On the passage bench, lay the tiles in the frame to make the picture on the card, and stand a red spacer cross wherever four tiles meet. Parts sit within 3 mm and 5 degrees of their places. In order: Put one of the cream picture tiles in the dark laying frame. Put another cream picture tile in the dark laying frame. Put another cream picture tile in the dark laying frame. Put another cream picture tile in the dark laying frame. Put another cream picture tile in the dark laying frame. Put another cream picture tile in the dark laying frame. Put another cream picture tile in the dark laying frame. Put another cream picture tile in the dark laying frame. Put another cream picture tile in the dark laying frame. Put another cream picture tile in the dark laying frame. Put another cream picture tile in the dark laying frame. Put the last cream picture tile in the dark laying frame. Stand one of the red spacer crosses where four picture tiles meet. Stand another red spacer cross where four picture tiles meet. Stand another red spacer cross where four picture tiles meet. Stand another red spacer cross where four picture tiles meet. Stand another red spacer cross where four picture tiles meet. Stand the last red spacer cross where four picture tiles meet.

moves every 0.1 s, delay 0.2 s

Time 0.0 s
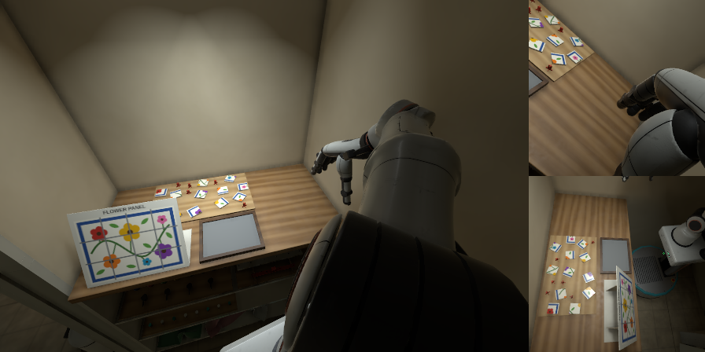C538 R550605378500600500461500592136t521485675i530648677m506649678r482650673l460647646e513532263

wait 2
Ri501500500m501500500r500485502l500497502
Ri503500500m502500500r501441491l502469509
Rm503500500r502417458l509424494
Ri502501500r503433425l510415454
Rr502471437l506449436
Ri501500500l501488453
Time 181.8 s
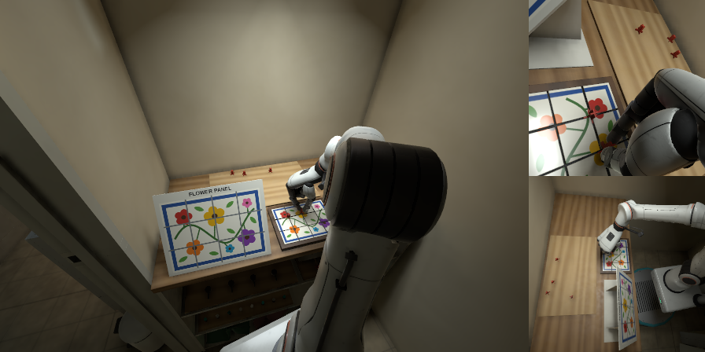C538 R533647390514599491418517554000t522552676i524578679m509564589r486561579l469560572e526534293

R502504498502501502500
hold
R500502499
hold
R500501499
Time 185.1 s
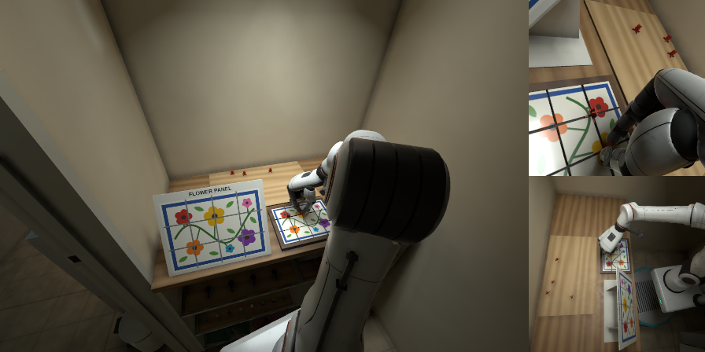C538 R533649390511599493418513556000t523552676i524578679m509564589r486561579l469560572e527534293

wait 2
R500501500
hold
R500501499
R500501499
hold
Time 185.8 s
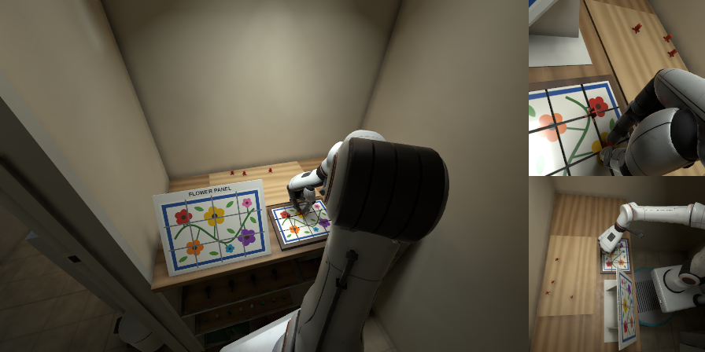C538 R533650390511599493418513556000t523552676i524578679m509564589r486561579l469560572e527534293

hold
hold
R501500498502499503500
R503499498504498506500
R504500498504498507500
R503501498503499507500
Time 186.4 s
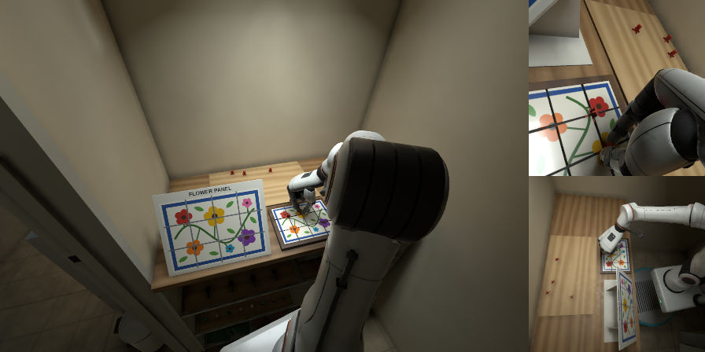C538 R533650390508600495417510555000t523552676i524578679m509564589r486561579l469560572e528534293

R502501498503500506500
R502501498503500505500
R502501498502500503500
R501501499501500502500
hold
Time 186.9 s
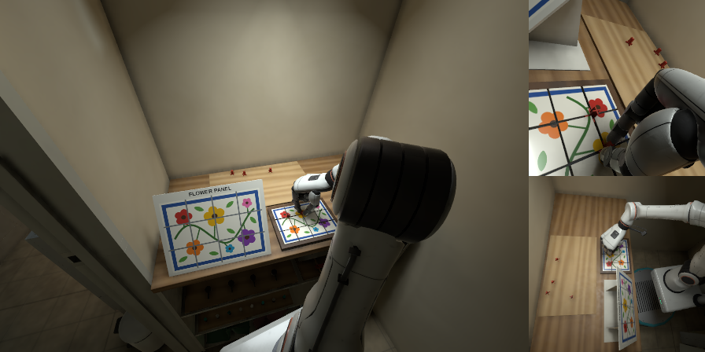C538 R534651389497600502416497554000t523552676i524578679m509564589r486561579l469560572e530535294

R500500499500500501500
hold
hold
Rt501509498i501491497
Rt500503499i500497499
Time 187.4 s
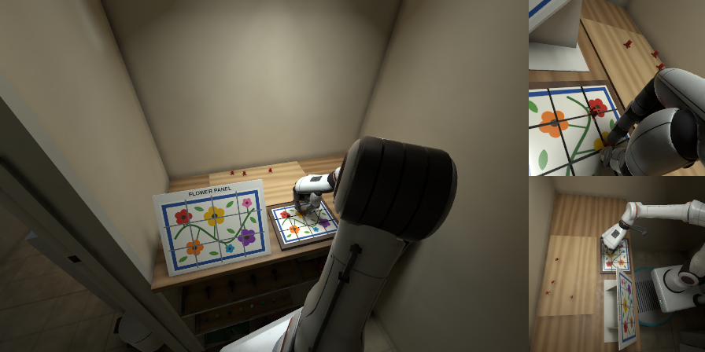C538 R534651389495600502416495554000t523552676i524578679m509564589r486561579l469560572e530535294

Rt500499500i500501500
Ri500501500
Rt500498500i500501500
Rt500497500i500502500
Rt500494500i499506499m500499502r500499502l500499502
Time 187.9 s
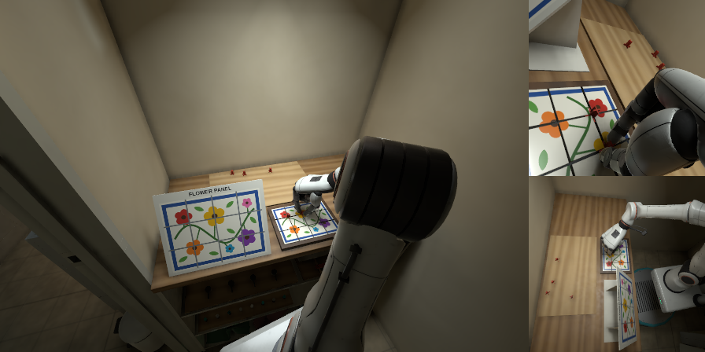C538 R534651389495600502416495554000t522551677i523580679m509564589r486561579l469560572e530535294

Rt500494500i499507499m500501505
Rt499494500i499504500m500500507r500497508l501497507
Rm500496508r500498505l501498504
Rm500498509r500496506l501498507
Rm500500507r500497505l501499506
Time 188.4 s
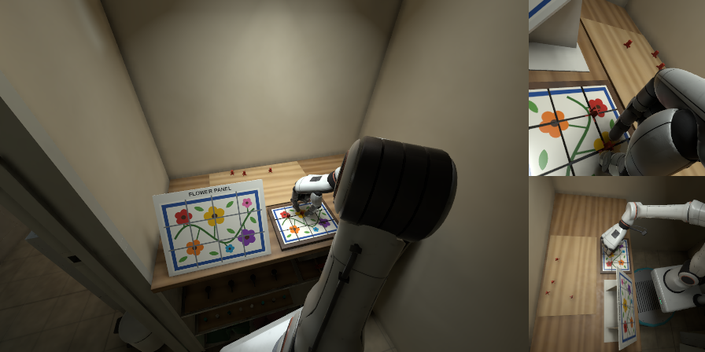C538 R534651389495600502416495554009t522545676i522587678m509564595r486558585l469557577e530535294

Rm500501505
Rt499499501r500500503
Rr500501502l500500501
hold
R500496500r500501502
R500491500t499500501
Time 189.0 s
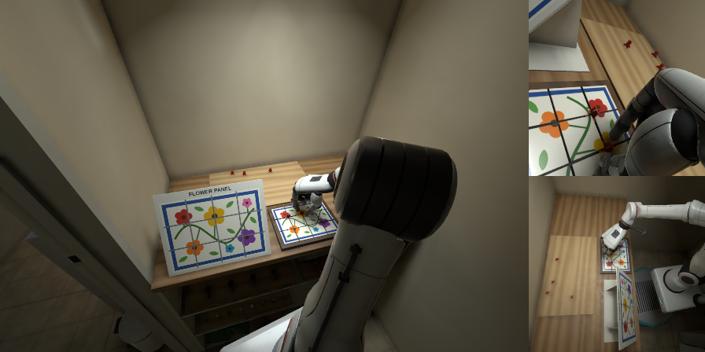C538 R534651389495600502416495554008t521544677i522586678m509562605r486556592l469556584e530535294

R500487499t500502500m500500501r500501501
R499484499500501500500t501504500
R499480500500506500500
R498474501500511500500
R494463504499516501500
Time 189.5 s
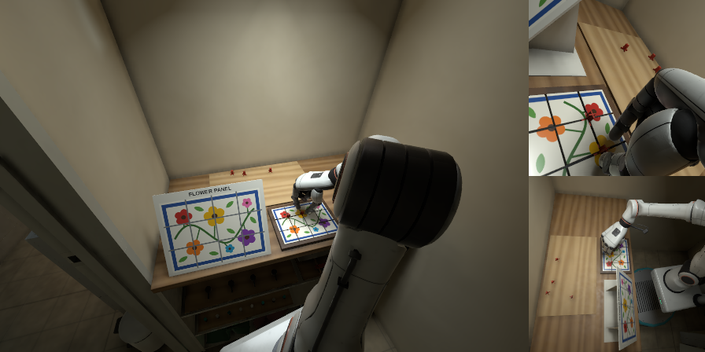C538 R534645389495600502417495556006t521546677i522586678m509562606r486557594l469556584e528534290

R489455509498519501500
R482454515498522501500
R476458520498523502500
R472466523499522503500
R470473525500521503500
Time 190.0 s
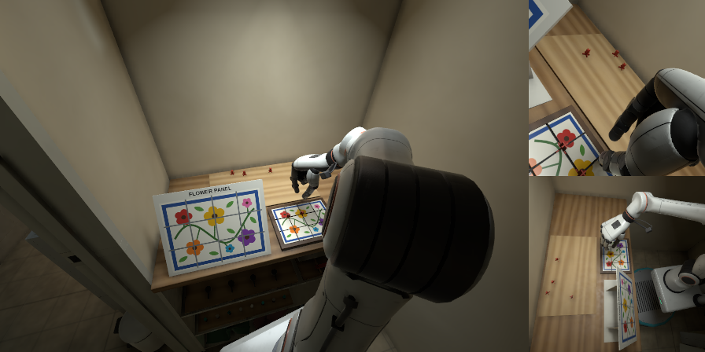C538 R528623395494600501442496581005t522547677i522586678m509562606r486557594l469556584e521532276

R469478526499521503500
R469483526500520503500
R468487526500519503500
R469490525500519504500
R468493527501519504500
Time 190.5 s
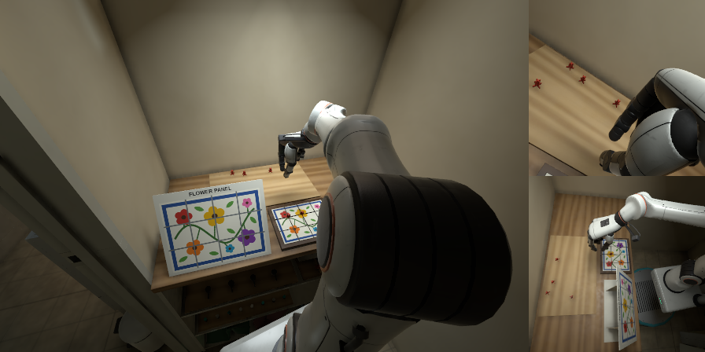C538 R511611409489599500478497598005t522547677i522586678m509562606r486557594l469556584e520532276

R469496526501519504500
R468499526501519504500
R468501527501519504500
R467503528501520504500
R466506528501521504500
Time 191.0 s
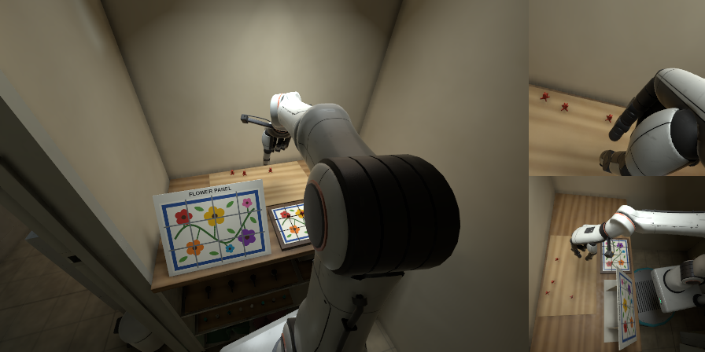C538 R494608424482598505515498599005t522547677i522586678m509562606r486557594l469556584e518533287

R463509529502522505500
R462514530503523504500
R460520532503525504500
R461527532503526504500
R463535529503527504500
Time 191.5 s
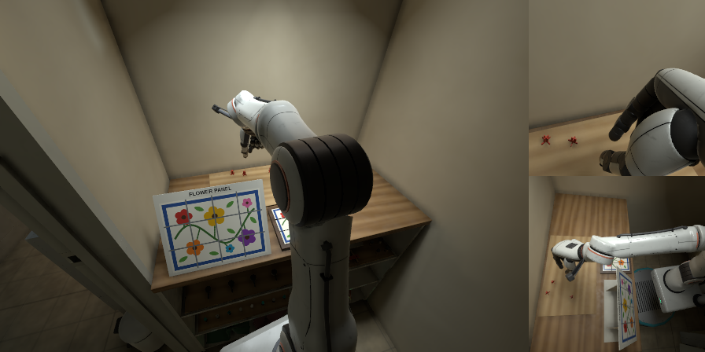C538 R473612441478596515555499584005t522547677i522586678m509562606r486557594l469556584e507539306

R467543525504527503500
R474548519504526502500
R481549512503525502500
R490543506502521502500
R496532502502516501500
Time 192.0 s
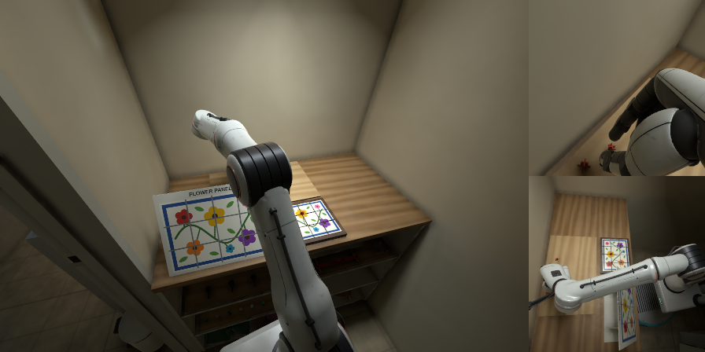C538 R456634455484594531589500546005t522547677i522586678m509562606r486557594l469556584e488559328

R499522500501512500500
R500513499501507500500
hold
hold
hold
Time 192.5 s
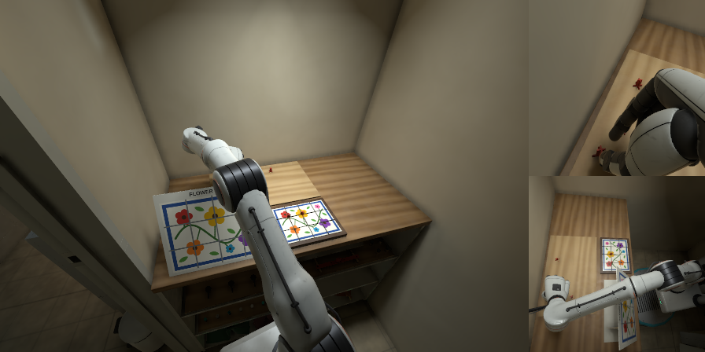C538 R454647456491593536597500524005t522547677i522586678m509562606r486557594l469556584e482569334

hold
hold
hold
R502499500
hold
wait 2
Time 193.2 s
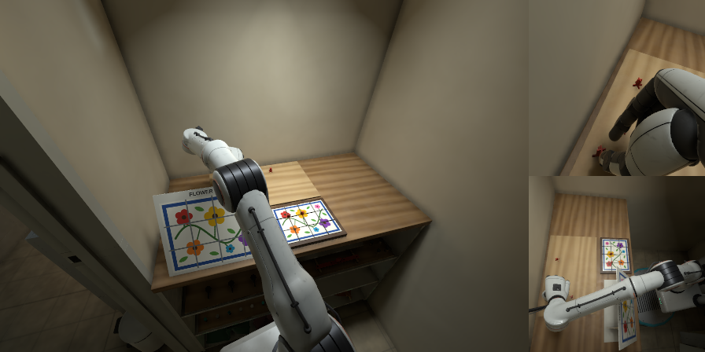C538 R455647457491593536597500524005t522547677i522586678m509562606r486557594l469556584e483569334

R500501500
R500504501
R500507502
R500508504
R499508505
R499507505
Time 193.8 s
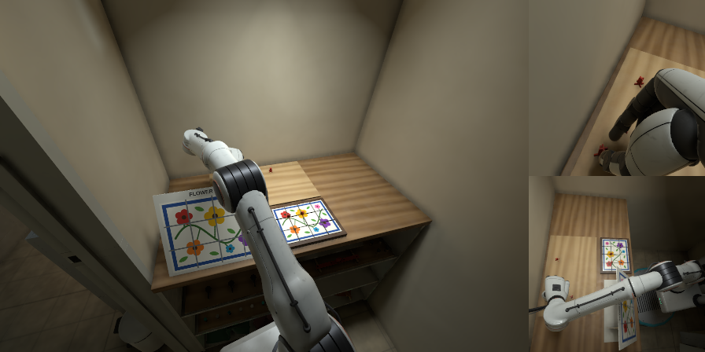C538 R454650458491593536597500524005t522547677i522586678m509562606r486557594l469556584e482571336

R500504503
R501502501
hold
hold
Rt500504500i500496500
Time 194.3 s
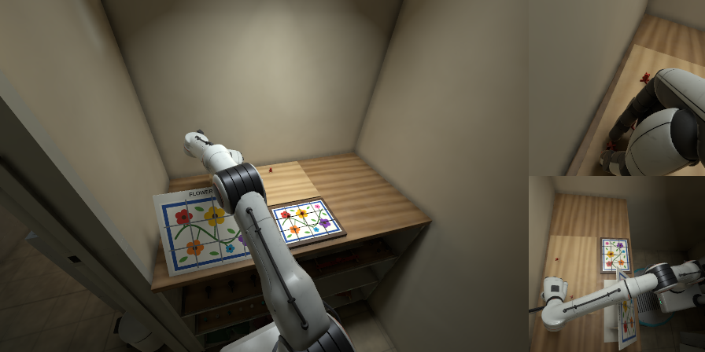C538 R454653460491593536597500524005t522547677i522586678m509562606r486557594l469556584e481574337

Rt499506500i500494500
Rt500507500i501494500
Rt500507500i501493500
Rt500503499i500496499
Rt501506497i501493497m500500497r500500498l501500498
Rt501509496i502491496m500499495r500500496l501501496
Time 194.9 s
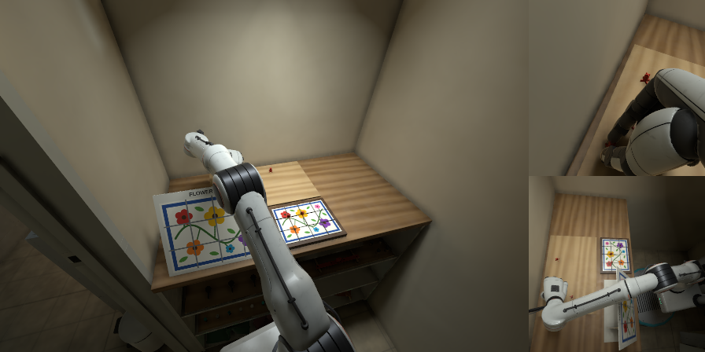C538 R454653460491593536597500524000t521553678i523581680m509562606r486557594l469556584e481574337

Ri501492497r500500496
Ri501492498m500500495r500500496l501501496
Rm500500495r500500496l501501497
Rr500500496l501501497
R501498500t501510497i502490496m500500496r500501496l500501497
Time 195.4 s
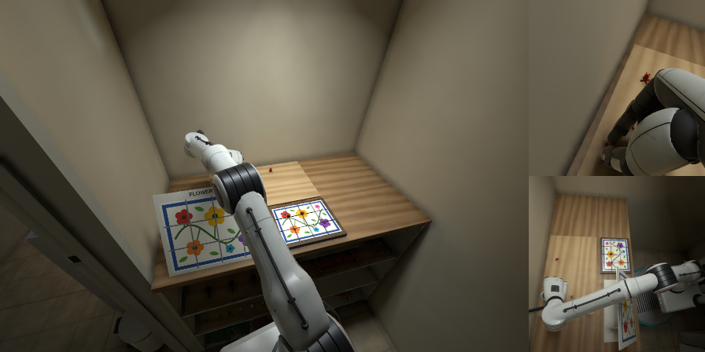C538 R454653460491593536597500524000t521553677i523580679m509561599r486557588l470557579e481574337

R501492500t501513496i502487495m500500496r500501496l500501497
R501485499t501514496m500500496r499501496l500501497
R503477499500496500500i502487496m500501496r499501497l500501497
R506472501500491500500r499501497
R515463505500486500500m500501497r500502498
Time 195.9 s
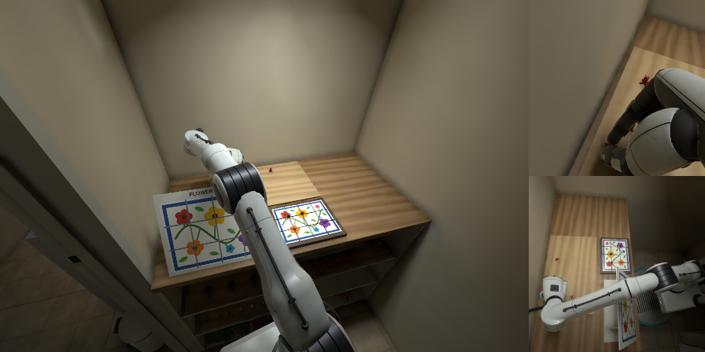C538 R454649460491593536597500525000t521554677i523580678m509562593r486558582l470559574e482571336

R524456508500483500500m500501498l500500499
R536453511501480499500
R545456513501478499500r499502499
R553463512501478499500
R557467510502478499500
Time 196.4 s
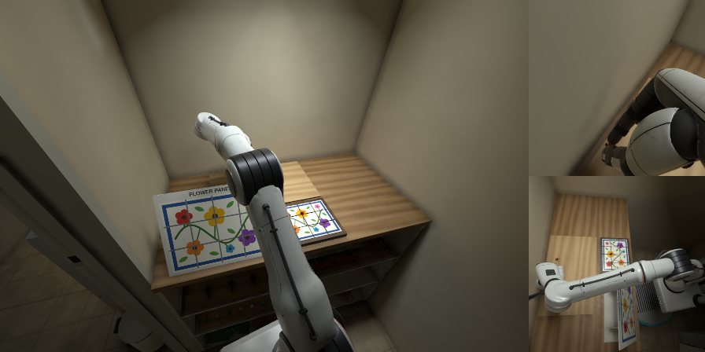C538 R465628464482593532585498553000t521554677i523580678m510564589r486560580l469559572e497555328

R557473506502479500500
R555478503502480500500
R550484500503482500500
R547487496503484500500
R542490494502485500500
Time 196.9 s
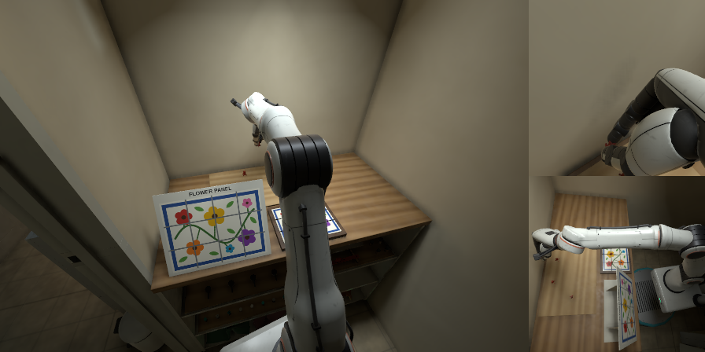C538 R494613468472593524556495582000t521554677i523580678m510564589r485561579l469559572e514545320

R541492491502486500500
R541493487502486500500
R539494484502486500500
R537496481502485500500
R537499476502484501500
